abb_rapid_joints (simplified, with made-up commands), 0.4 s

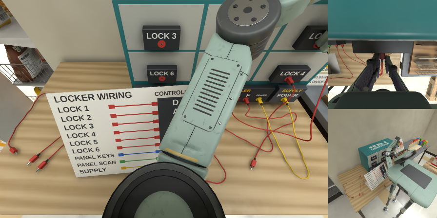R joints 21 117 81 53 -100 -108 -77, 639 -473 329, 13 -5 -99, 0 -100 5, 12. Torso joints 601. Base. Head 0 53. Camera 230 0 562, 60 0 -80, 0 -100 0
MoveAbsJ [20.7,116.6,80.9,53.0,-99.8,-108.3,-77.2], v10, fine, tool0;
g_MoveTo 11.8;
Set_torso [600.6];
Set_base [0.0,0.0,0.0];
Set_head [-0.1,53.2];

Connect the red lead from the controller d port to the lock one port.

MoveAbsJ [21.2,116.6,81.1,51.9,-99.7,-108.7,-76.5], v20, fine, tool0;
g_MoveTo 24.0;
Set_base [-0.2,0.2,0.0];
